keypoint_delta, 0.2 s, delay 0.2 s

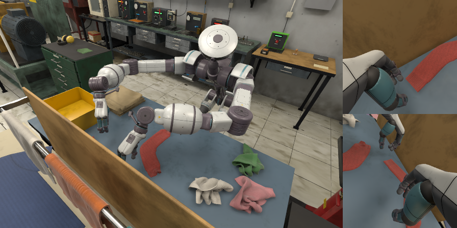R -349 719 788, 1 100 -3, 12 -4 -99, 42, tips 21 27 153, 30 89 154, 6 89 154. L -171 732 561, -1 100 -2, 53 2 85, 37, tips 21 -29 153, 30 -87 154, 6 -87 154. Base. Camera 825, 3 61 79, 100 -5 0

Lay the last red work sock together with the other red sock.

R426500487487499501510499497t500500500i500500500m500501500 L473499499495500507508500490t500500500i500500500m500501500 B500500500
